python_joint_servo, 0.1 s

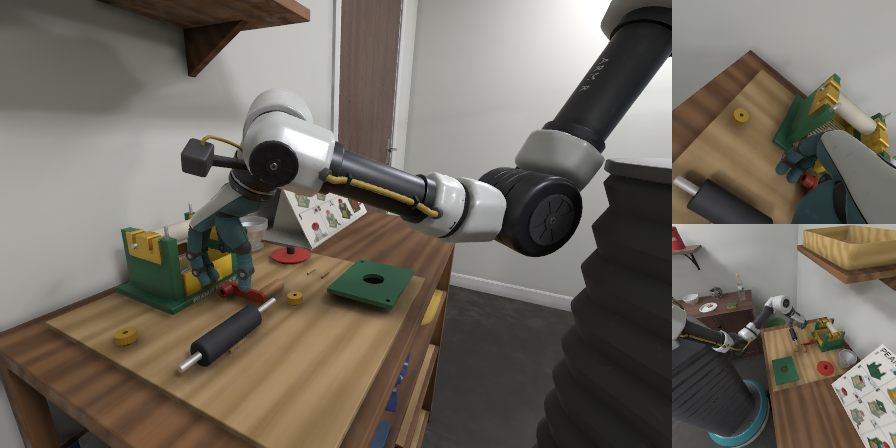R joints 24 1 85 -19 -84 38, 541 -294 99, -6 5 -100, 76 -65 -8, 51, tips 15 14 125, 24 80 126, 6 79 125, -10 40 66, -21 39 60. Torso joints 448. Base. Camera 488 129 303, -23 -93 -29, -97 23 2
arm.servo_j([0.426, 0.018, 1.478, -0.340, -1.459, 0.663])
arm.gripper.move(0.051)
arm.move_thumb(0.015, 0.014, 0.125)
arm.move_index(0.024, 0.080, 0.126)
arm.move_middle(0.006, 0.079, 0.125)
arm.move_ring(-0.010, 0.040, 0.066)
arm.move_little(-0.021, 0.039, 0.060)
torso.move(0.448)
base.move(0.000, 0.000, 0.000)

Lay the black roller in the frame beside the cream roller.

arm.servo_j([0.450, -0.011, 1.436, -0.335, -1.485, 0.660])
arm.move_index(0.023, 0.080, 0.126)
arm.move_ring(-0.010, 0.040, 0.065)
